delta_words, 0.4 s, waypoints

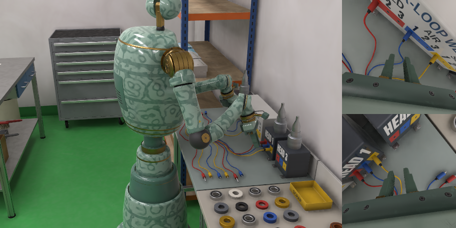R 393 807 1538, 34 93 -14, -34 -1 -94, 22. L 345 807 1893, 35 93 13, 55 -9 -83, 22. Base. Camera 908, 0 39 92, 100 0 0

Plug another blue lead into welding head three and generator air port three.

R left 35 down 8 near 33 tipnear 1 cw 26 L left 53 down 9 away 87 tipaway 2 ccw 24 tipleft 2 B500500500
